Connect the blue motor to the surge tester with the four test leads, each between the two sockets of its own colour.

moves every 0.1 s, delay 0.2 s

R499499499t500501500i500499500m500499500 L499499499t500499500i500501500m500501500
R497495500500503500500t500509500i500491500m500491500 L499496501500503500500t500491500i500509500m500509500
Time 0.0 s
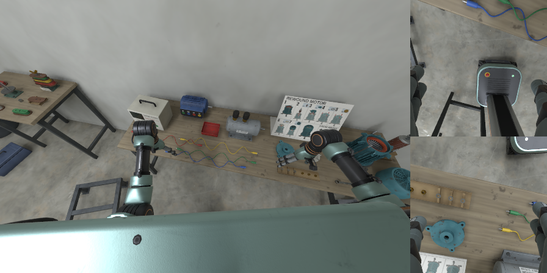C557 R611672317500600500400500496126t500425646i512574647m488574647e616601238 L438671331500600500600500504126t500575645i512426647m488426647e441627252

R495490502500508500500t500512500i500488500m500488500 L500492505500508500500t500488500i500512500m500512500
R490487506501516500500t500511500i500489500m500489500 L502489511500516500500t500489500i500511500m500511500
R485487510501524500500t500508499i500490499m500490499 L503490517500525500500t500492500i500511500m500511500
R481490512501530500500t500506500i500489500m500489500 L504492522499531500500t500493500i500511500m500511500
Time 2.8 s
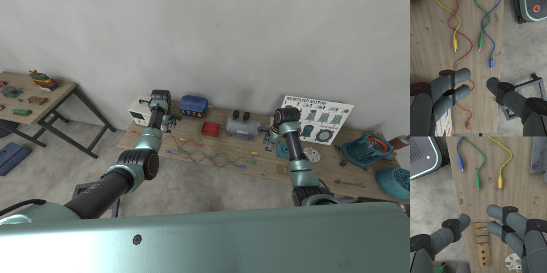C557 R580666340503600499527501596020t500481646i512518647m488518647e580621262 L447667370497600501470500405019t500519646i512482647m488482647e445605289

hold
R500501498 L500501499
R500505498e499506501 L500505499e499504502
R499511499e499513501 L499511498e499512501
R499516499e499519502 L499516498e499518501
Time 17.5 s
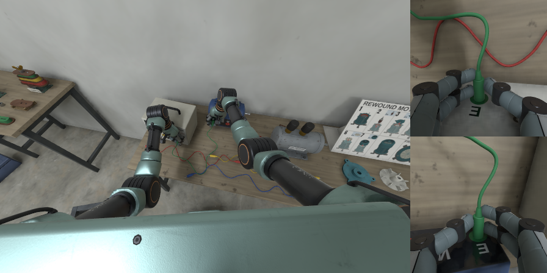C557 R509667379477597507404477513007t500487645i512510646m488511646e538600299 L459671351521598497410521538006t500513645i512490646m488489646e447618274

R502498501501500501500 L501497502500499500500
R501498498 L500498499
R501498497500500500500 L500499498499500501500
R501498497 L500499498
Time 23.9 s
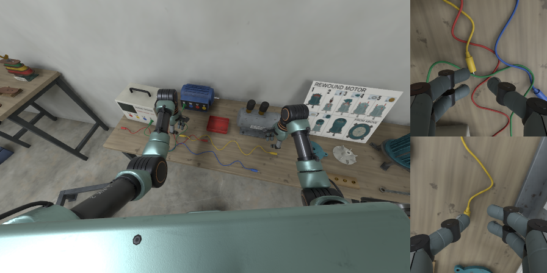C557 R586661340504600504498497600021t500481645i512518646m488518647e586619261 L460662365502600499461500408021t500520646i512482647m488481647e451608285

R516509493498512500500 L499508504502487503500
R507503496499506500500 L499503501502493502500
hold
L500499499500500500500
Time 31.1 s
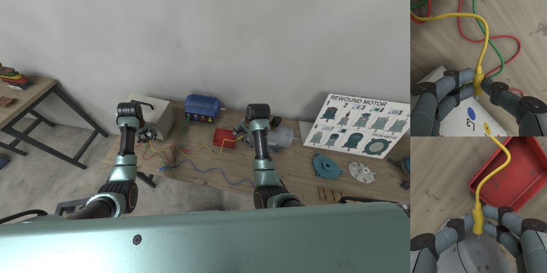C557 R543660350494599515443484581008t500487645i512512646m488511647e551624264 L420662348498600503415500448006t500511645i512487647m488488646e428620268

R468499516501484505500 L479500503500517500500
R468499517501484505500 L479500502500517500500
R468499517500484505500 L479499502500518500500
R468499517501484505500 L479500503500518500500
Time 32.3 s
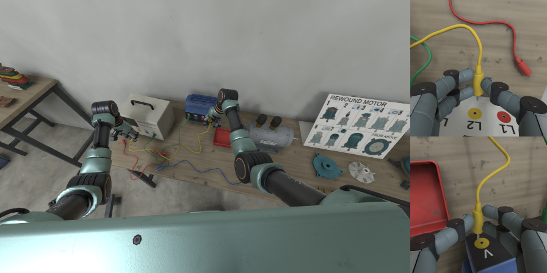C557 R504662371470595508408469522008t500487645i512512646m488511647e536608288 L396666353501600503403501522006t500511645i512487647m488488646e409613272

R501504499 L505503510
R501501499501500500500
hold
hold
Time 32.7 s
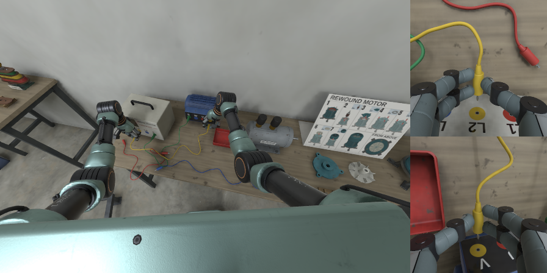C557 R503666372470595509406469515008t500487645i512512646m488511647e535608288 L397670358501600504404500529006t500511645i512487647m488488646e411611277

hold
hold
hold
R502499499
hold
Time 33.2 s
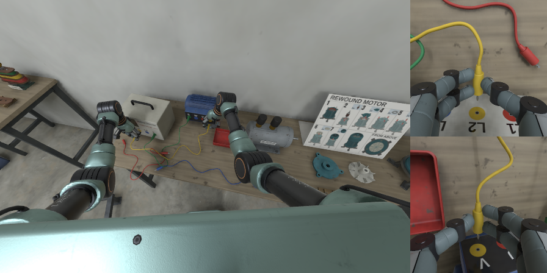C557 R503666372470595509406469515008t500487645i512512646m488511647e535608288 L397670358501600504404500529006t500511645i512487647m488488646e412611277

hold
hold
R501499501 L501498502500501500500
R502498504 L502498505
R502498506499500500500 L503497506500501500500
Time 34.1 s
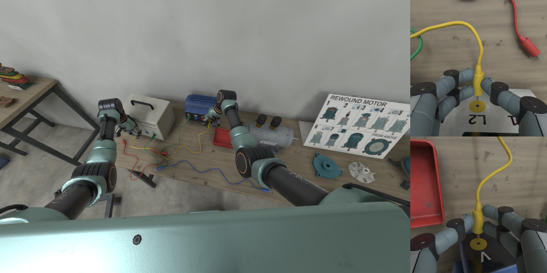C557 R504666375470595508406469515008t500487645i512512646m488511647e536605291 L397669361501600504405500531006t500511645i512487647m488488646e413609280

R502499505 L503498506
R502499507 L503498507
R503498508501500499500 L503498507
L503498506
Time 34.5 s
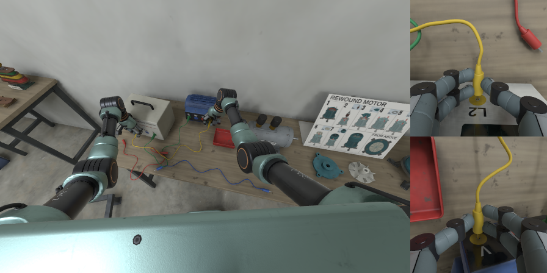C557 R504666377470595508406469515008t500487645i512512646m488511647e537603294 L398669363501600504405500531006t500511645i512487647m488488646e414607283

R502498504501500500500
hold
hold
hold
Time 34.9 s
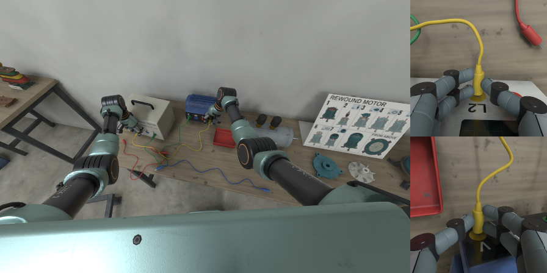C557 R505666379471595508406470515008t500487645i512512646m488511647e537600297 L398669365501600503405500531006t500511645i512487647m488488646e415605286

R501498500t500510496i500491496m500491496 L501499500t500489495i500510496m500508497
R501498498500500500500t500503499i500497499m500497499 L501499499t500496499i500504499m500503499
R500499496500499500500t500499500i500501500m500501500 L500499497500502500500t500501500i500499500m500499500
R500501495t500498500i500502500m500502500 L500500495500503500500t500502500i500498500m500498500
R500502494501499500500t500497500i500504500m500503500 L500502494500504500500t500503500i500497500m500497500
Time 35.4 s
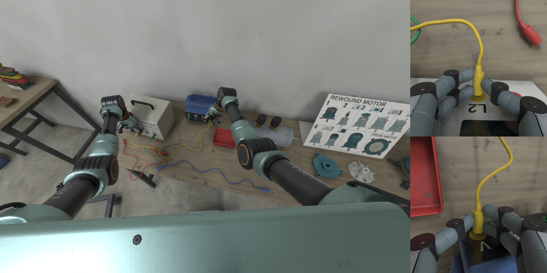C557 R505665379470595508406470515009t500486645i512512646m488511647e537600296 L398669365501600504405500531007t500512645i512487647m488488646e414606285

R500501494501498500500t500504499i500498500m500496499 L499503493500504500500t500496498i500505498m500503499
R500501496t500513495i500491497m500489496 L500502496t500487495i500512496m500510497
Rt500520491i500484494m500483493 Lt500479491i500518493m500516494
R501500499t500520489i500484493m500481491 Lt500478489i500517493m500518493
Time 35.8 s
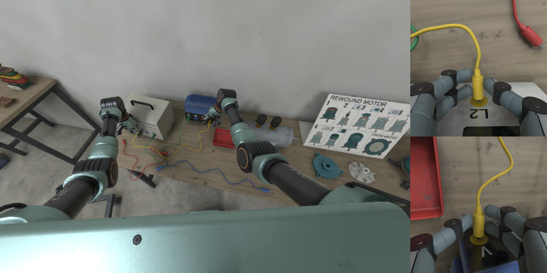C557 R504666377470595509406470513013t500484645i512515646m488514647e537602294 L398670363501600503407500536012t500514645i512485647m488486646e414607283

Rm500482492 L501499500m500517493
R502498501t500519490i500486494 L502498502
R502497504 L503497504501501500500
R503497509501500500500 L504496509502501499500
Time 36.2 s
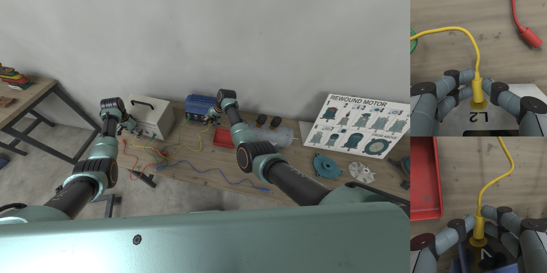C557 R504667377470595508406469512006t500488644i512510645m488512646e537602294 L398670363501600503407500537006t500511645i512488646m488487646e414607283

R504496514503500500500 L506496514502500499500
R505495517 L507495516
R505494519503501500500 L507495518503500500500
R504497515t500517492m500485493
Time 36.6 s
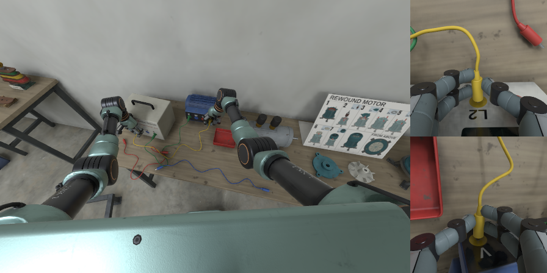C557 R505667380470595508405470512006t500488644i512511646m488512646e538600298 L398670366502600504407501537006t500511645i512488646m488487646e415605287

R502502507t500511495i500491496m500490496
R500504502501500500500t500507498i500494498m500493498 L504497507502500500500
R499506496499500500500t500503499i500498499m500496499 L503499501501500500500
R499507492t500498501i500501500m500499500 L502500498500500500500
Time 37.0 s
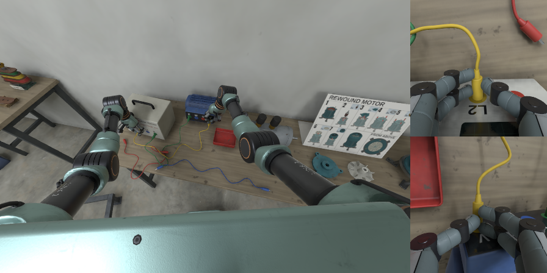C557 R506665383471595510405470512000t500493642i512508645m488507645e539597302 L399670368502600504407500537006t500511645i512488646m488487646e415604290

R499507491498500501500 L502500497499500500500
Rm500499499 L502500497
R500506493
Rm500499500
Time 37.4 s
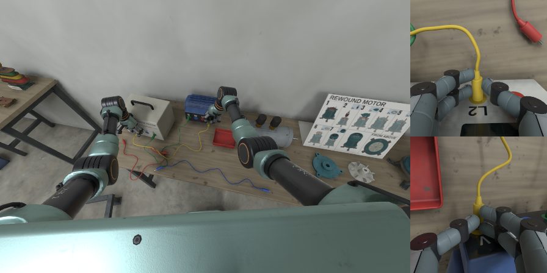C557 R505665380470595509406469512000t500492642i512509645m488508645e538600297 L398670365501600503407500537006t500511645i512488646m488487646e414605285

hold
R500505495
R500505497m500499500 L501500498t500486493i500511495m500512495
R500504499i500501500m500501500 L501499499t500498498i500502498m500502498
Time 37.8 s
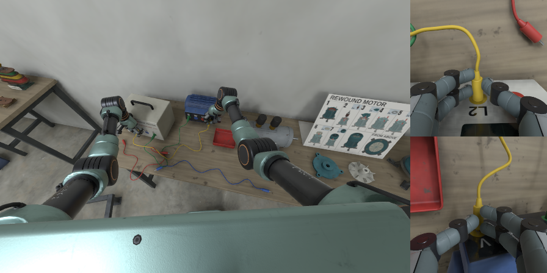C557 R505665380470595509406469512001t500492643i512510645m488509645e538601296 L398670365501600504407500537006t500511645i512488646m488487646e414606285

R500504496t500498500i500502500m500502500 Lt500507500i500495500m500496500
R499505492t500497500i500503500m500503500 Lt500508500i500494500m500495500
R498505490499501500500 L500498499t500508501i500494501m500495501
R498503490t500498502i500501501m500499500 Lt500504501i500497501
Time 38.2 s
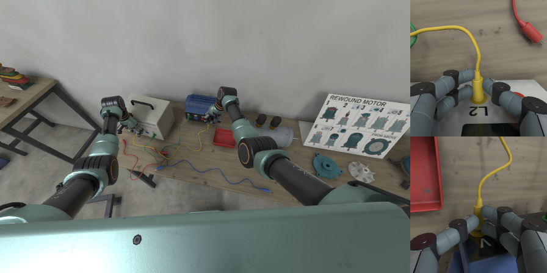C557 R505665380470595509406469512002t500491643i512511645m488510645e538600297 L398670365502600503407500537010t500513645i512487646m488486646e414605285

R499501494t500501501i500498501m500496500 Lt500501500i500499500m500499500
Rt500503500i500498500 Lt500499500
R501500499t500505498i500497499
Rt500506498i500496499m500494498
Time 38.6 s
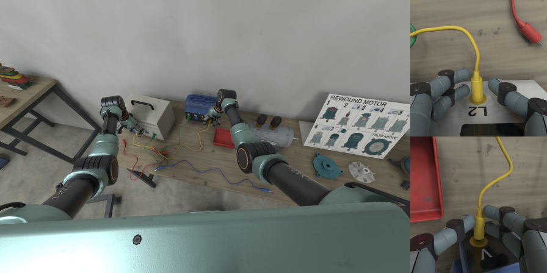C557 R504667377470595508406469513009t500487644i512513646m488513646e537603294 L398670365502600503407500537022t500520645i512482647m488482647e414605285

R501499501t500507498m500493498
R502497504501500499500i500496499m500492497
R503496509502500499500t500508497i500495498 L501499500
R504495513503500500500t500509497i500494498m500490497
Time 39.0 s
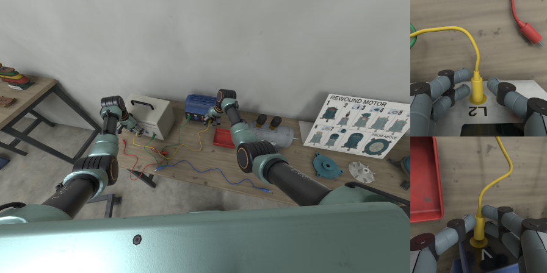C557 R504667377470595508406469513007t500488644i512511646m488513647e537602294 L398670365502600503407500537020t500519645i512482646m488482646e414606285

R504495515t500510496i500493497
R505495516503501500500
R503498509t500507497i500494498m500494498
Rt500502499i500499500m500498499
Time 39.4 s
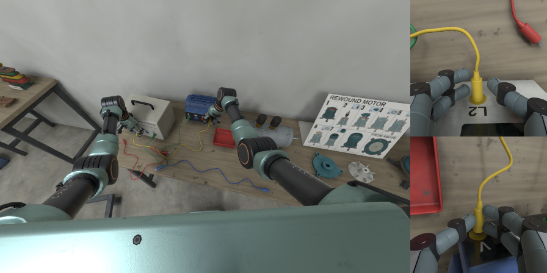C557 R505665381471595510406470512005t500489644i512512646m488510646e538599299 L398670365502600503407500537020t500519645i512482646m488482646e414605286

R501500503
R501502499500501500500
R500503497499500500500
R500503496499500500500
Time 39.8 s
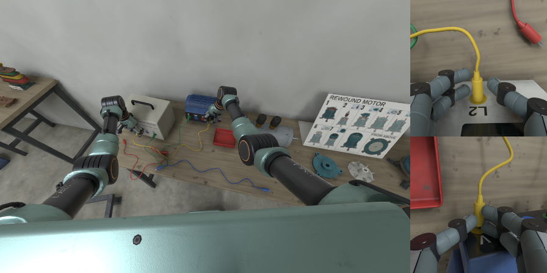C557 R505665382471595510405470512004t500489644i512511645m488510646e538598299 L398670366502600503407500537020t500519645i512482646m488482646e414605286

R500503496
hold
hold
hold
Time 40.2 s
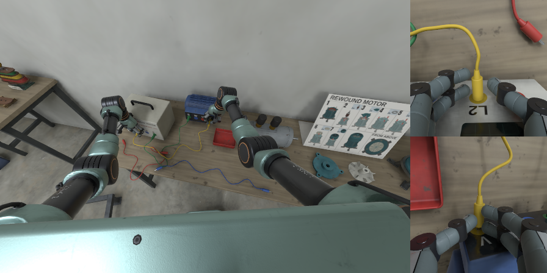C557 R505665380471595509406470513005t500490644i512511646m488511646e538599297 L398670365502600503407500537020t500519645i512482646m488482646e414605285

R500503498t500501500i500499500m500499500
Rt500499500i500499500m500499500
R499503495t500498500i500502500m500502500
R499503491t500497500i500503500m500503500
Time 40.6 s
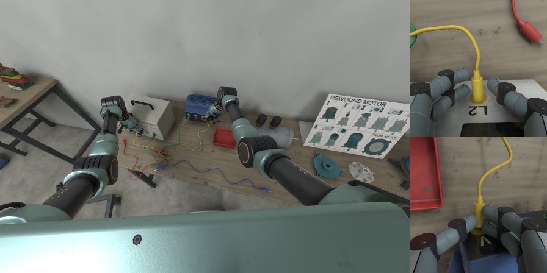C557 R505665381471595509406470513005t500489644i512511646m488511646e538599297 L398670365502600503407500537020t500519645i512482646m488482646e414605285

R498503489i500503500m500503500
R499502490t500502500i500498500m500497500
R500500494t500513495i500488496m500488496 L501498498
Rt500523488i500481492m500480491
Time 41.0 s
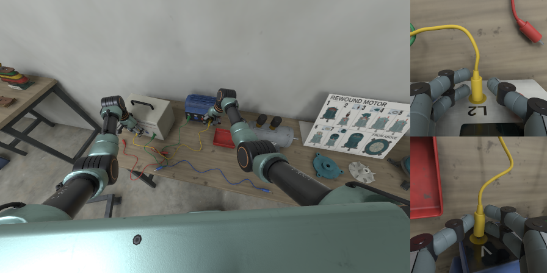C557 R504667377471595509406470513011t500486644i512515646m488514646e537602294 L398670365502600503407500537020t500519645i512482646m488482646e414605285

R501499499t500525486i500480491m500477489
Rt500525486
R502498502i500481491
R502496505501500500500
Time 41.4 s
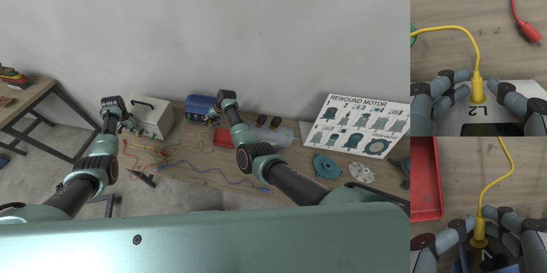C557 R504667377471595509406470513006t500489643i512511645m488513646e537603293 L398670365502600503407500537020t500519645i512482646m488482646e414605285

R503495510502500500500
R505494516503500500500
R506493520504501499500
R506492521505501499500
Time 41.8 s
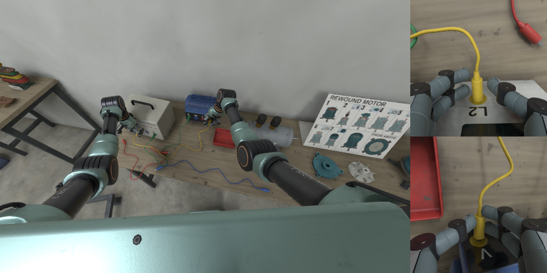C557 R504667378471595508406470512005t500489643i512511645m488513646e537601296 L398670365502600503407500537020t500519645i512482646m488482646e414605286

R504495516
R504495515
R503496510503501500500
R502498505501501501500
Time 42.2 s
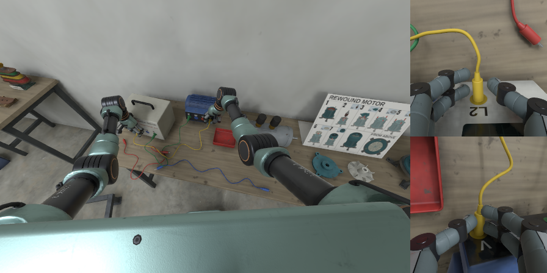C557 R505666382471595509405470512005t500490643i512511645m488512646e538598300 L398669366502600504407500537020t500519645i512482646m488482646e414605287

R501500502
R501500501501501500500
R501500501
R501500501
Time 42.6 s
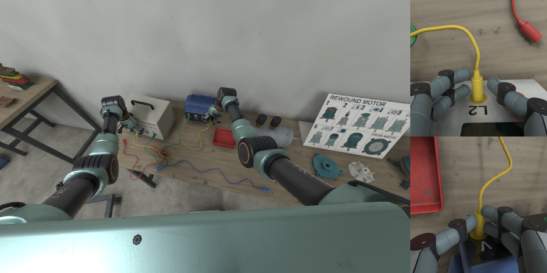C557 R505666380470595509406469512005t500490643i512511645m488512646e538599298 L398670365502600503407500537020t500519645i512482646m488482646e414605286

hold
R501500501500500500500
hold
hold
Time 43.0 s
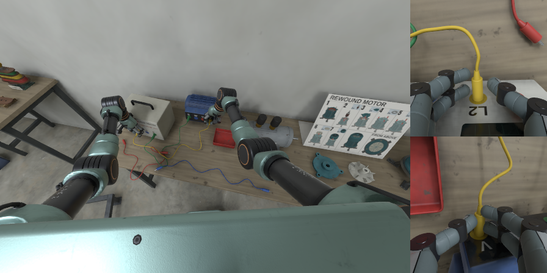C557 R505666380471595509406470513004t500490643i512511645m488512646e538600297 L398670365502600503407500537020t500519645i512482646m488482646e414605285

R500500499
R500500498
R500500497
hold
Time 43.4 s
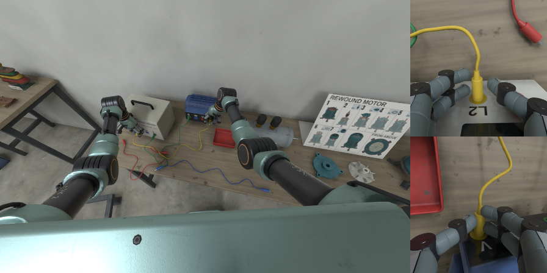C557 R505666379471595509406470513004t500490643i512511645m488512646e537600297 L398670365502600503407500537020t500519645i512482646m488482646e414605285

hold
R500500498 L501491499
R501499499t500517491i500487494m500485493 L501484498
Rt500503498i500498499m500497498 L500478496
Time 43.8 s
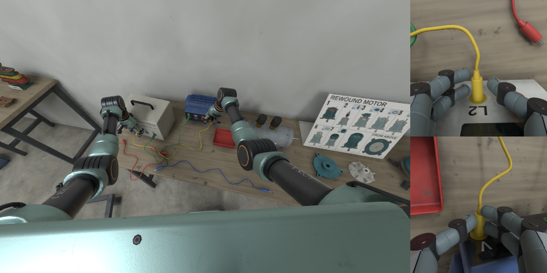C557 R505666379471595509406470513004t500490643i512510645m488512646e537601295 L398669365502600503407500537020t500519645i512482646m488482646e414605285

R501497499t500492502i500506502m500505501 L499475494
R501491499t500491502i500507501m500506500 L498480491
R502485497t500491502i500508501m500506501 L498488488
R507478489t500496501i500504501m500503501 L499494490
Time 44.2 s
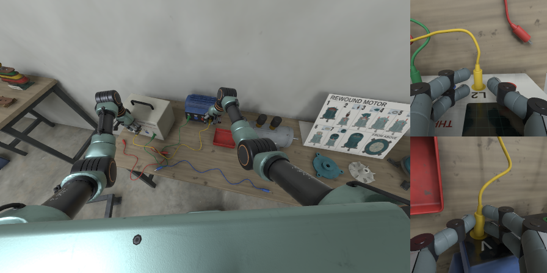C557 R505665379471595509406470513011t500486644i512513646m488514646e537601296 L398660363501600504407500537020t500519645i512482646m488482646e413606283

R514475479t500499500i500501500m500501500 L499497493
R521481467
R526488460
R524494463
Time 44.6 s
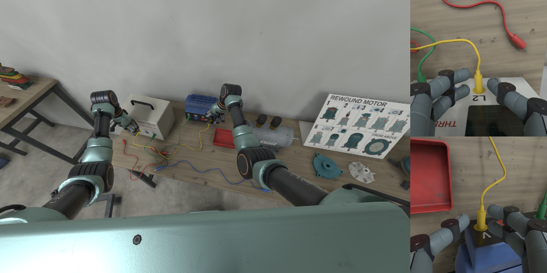C557 R509656373471595509406470513021t500480645i512519647m488518647e537606290 L397658360502600503407500537020t500519645i512482646m488482646e411608280

R517498473
R510500485
R505500494
hold
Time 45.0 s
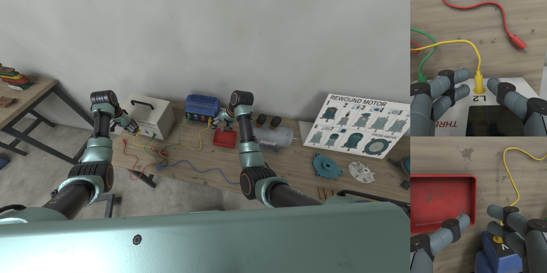C557 R517654360471595510406470513021t500480645i512518646m488518646e540617277 L397658360502600503407500537020t500519645i512482646m488482646e410608280

hold
hold
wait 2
R500499499 L501498498
hold
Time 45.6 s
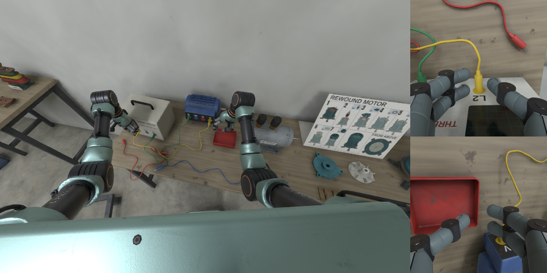C557 R518655359471595509406470513021t500480645i512518646m488518646e541617276 L397658360502600503407500537020t500519645i512482646m488482646e411608280

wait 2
B500503500
B499510500
B498520500
B497530500
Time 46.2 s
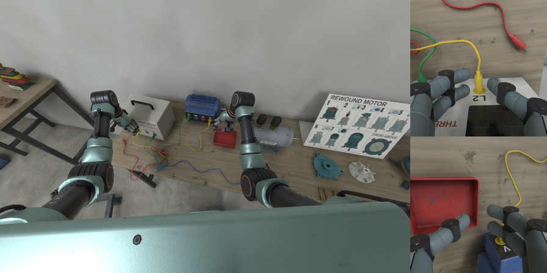C557 R517655359470595509406470513021t500480645i512518646m488518646e540617276 L397658360501600503407500537020t500519645i512482646m488482646e410608280

B496541500
B495548500
B495555500
B494561500
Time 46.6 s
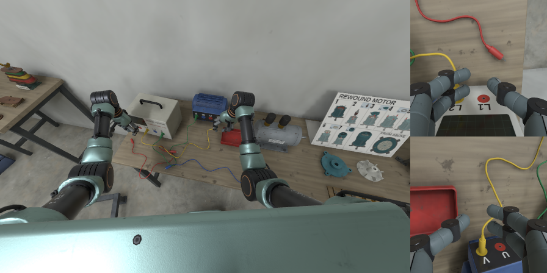C557 R517655359470595509406469513021t500480645i512518646m488518646e542617276 L397658360501600503407500537020t500519645i512482646m488482646e412608280

B494563499
B494567499
B494568500
B493566500
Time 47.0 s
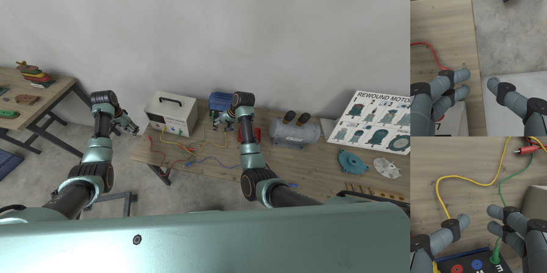C557 R518655359471595509406470513021t500480645i512518646m488518646e544617277 L397658360501600503407500537020t500519645i512482646m488482646e414608280

B494564500
B494562500
B495555500
B495551499
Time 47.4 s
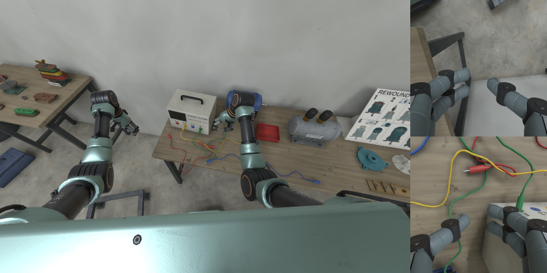C557 R518654359471595509405470513021t500480645i512518646m488518646e544617277 L397658360502600503407500537020t500519645i512482646m488482646e414608280

B496543499
R502499499 B497534500
B498524501
B498515500
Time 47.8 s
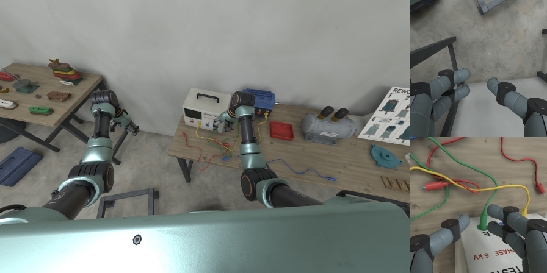C557 R518654359471595509405470513021t500480645i512518646m488518646e544617277 L398658360502600503407501537020t500519645i512482646m488482646e414608280

hold
hold
hold
hold
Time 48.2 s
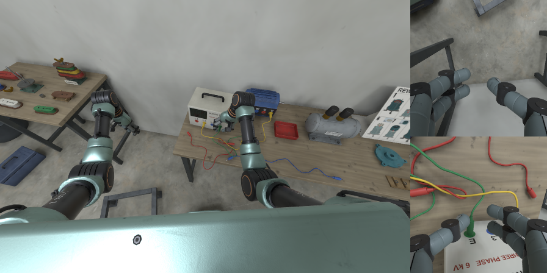C557 R519654359471595509405470513021t500481645i512518646m488518646e542618276 L398658360502600503407500537020t500519645i512482646m488482646e412608280

hold
hold
hold
hold
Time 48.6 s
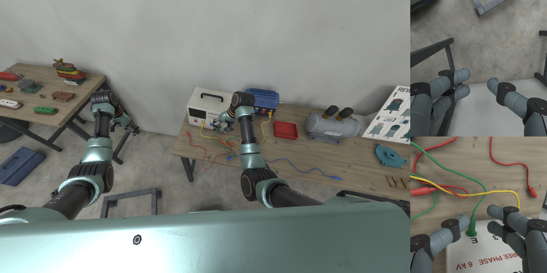C557 R518655359471595509406470513021t500480645i512518646m488518646e541617276 L397658360502600503407500537020t500519645i512482646m488482646e411608280

hold
hold
R502499499498503501500 L504499500500498500500
R503499498497508501500 L510499501500495500500
